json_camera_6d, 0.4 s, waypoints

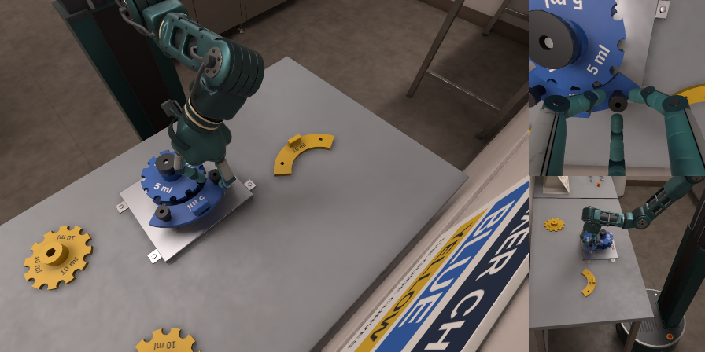R -101 -5 567, 4 53 85, 97 -23 10, 36, tips 0 -26 152, 23 13 152, -23 13 152. Base. Camera 575, -3 -53 -85
{"arm": {"position": [-0.101, -0.005, 0.567], "rotation": [-0.252, -0.818, 0.517, 0.967, -0.233, 0.103], "gripper": 0.036, "thumb": [0.000, -0.026, 0.152], "index": [0.023, 0.013, 0.152], "middle": [-0.023, 0.013, 0.152]}, "base": [0.000, 0.000, 0.000]}

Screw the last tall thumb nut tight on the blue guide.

{"arm": {"position": [-0.101, -0.002, 0.570], "rotation": [-0.402, -0.772, 0.493, 0.915, -0.359, 0.183], "gripper": 0.038, "thumb": [0.000, -0.027, 0.153], "index": [0.025, 0.014, 0.152], "middle": [-0.023, 0.013, 0.152]}, "base": [0.000, 0.000, 0.000]}
